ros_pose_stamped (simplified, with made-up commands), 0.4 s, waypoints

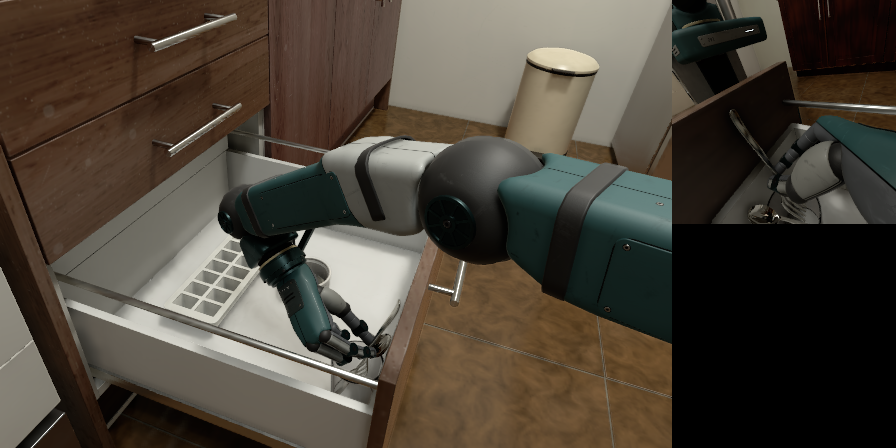R 492 -144 137, -69 -42 -59, -44 89 -12, 0, tips 15 37 124, 16 55 125, 7 44 67. Camera 337 252 625, 39 -72 -58, -86 -51 6
pose: {position: {x: 0.4918, y: -0.1440, z: 0.1370}, orientation: {x: 0.177, y: -0.874, z: 0.154, w: 0.426}}
gripper: {position: 0.0000}
thumb: {thumb_x: 0.0151, thumb_y: 0.0375, thumb_z: 0.1240}
index: {index_x: 0.0161, index_y: 0.0553, index_z: 0.1253}
middle: {middle_x: 0.0066, middle_y: 0.0439, middle_z: 0.0674}

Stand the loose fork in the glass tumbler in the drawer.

pose: {position: {x: 0.4867, y: -0.1444, z: 0.1194}, orientation: {x: 0.166, y: -0.869, z: 0.154, w: 0.440}}
thumb: {thumb_x: 0.0160, thumb_y: 0.0409, thumb_z: 0.1231}
index: {index_x: 0.0165, index_y: 0.0520, index_z: 0.1242}
middle: {middle_x: 0.0065, middle_y: 0.0439, middle_z: 0.0675}
